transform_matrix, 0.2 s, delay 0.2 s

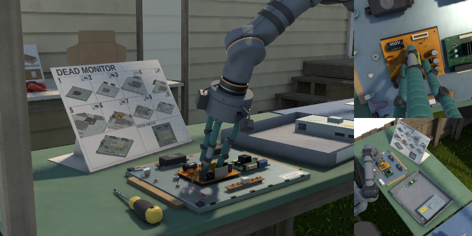R 510 326 49, 36 1 -93, 49 -86 18, 34. Base. Camera -257 973 362, 80 -57 -20, -58 -81 0
matrix: 0.798 0.486 0.356 0.510 0.517 -0.856 0.009 0.326 0.309 0.177 -0.934 0.049; gripper: 0.034
base: 0.000 0.000 0.000

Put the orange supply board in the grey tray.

matrix: 0.798 0.485 0.358 0.509 0.516 -0.856 0.010 0.325 0.311 0.177 -0.934 0.055; gripper: 0.021
